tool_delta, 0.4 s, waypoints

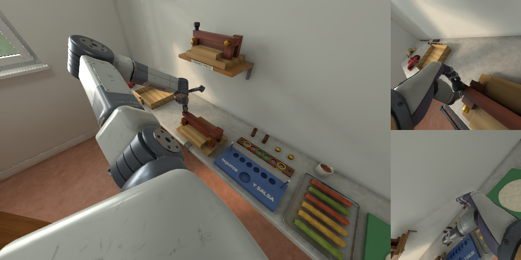R 493 266 -12, -21 9 97, 95 27 18, 96, tips 15 -12 123, 21 106 124, 4 106 125, -13 107 122, -28 104 102. L -63 487 660, 3 100 3, 17 2 -99, 24, tips 17 -27 124, 24 -66 126, 6 -65 125, -10 -41 57, -22 -41 52. Base. Head 63 46. Camera 634, 0 72 69, 100 0 0

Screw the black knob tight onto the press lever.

R500500500 L499501501498501554485t501474491i498514496m500513495r500499500l500500500 B500500500 E499500
